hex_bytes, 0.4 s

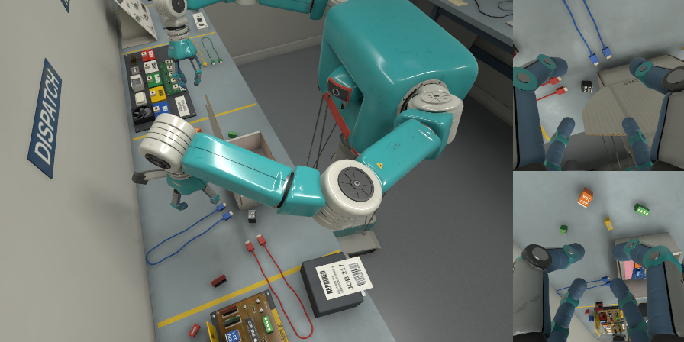R -240 523 744, 5 97 -24, 81 -18 -55, 40, tips 0 -27 123, 27 0 123, 0 26 123, -27 0 123. L -163 517 330, -5 98 22, -82 -16 55, 78, tips 0 45 123, 46 0 123, 0 -46 123, -46 0 123. Base. Camera 761, -4 81 59, 100 5 0

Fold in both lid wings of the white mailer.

7FC7FB803800800800AE98008008008008008008008008008008008008048048028008008006038008008008008008008008008008008008007577E1871
